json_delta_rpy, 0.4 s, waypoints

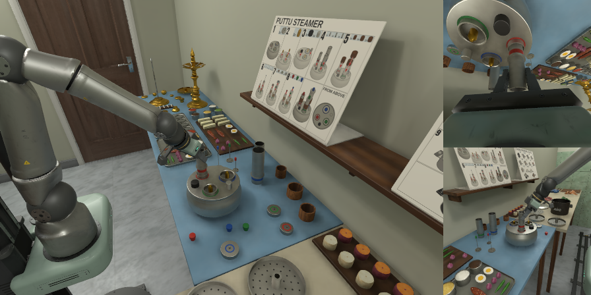R 494 62 1028, 50 28 -82, -50 87 0, 35. Base. Camera 320 -647 1510, 30 80 -52, 93 -37 -4

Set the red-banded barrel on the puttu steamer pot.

{"arm": {"position": {"x": -0.1, "y": 0.0, "z": -6.7}, "grip": 0.00}, "base": {"forward": 0.0, "left": -0.2, "turn_left": 0.0}}
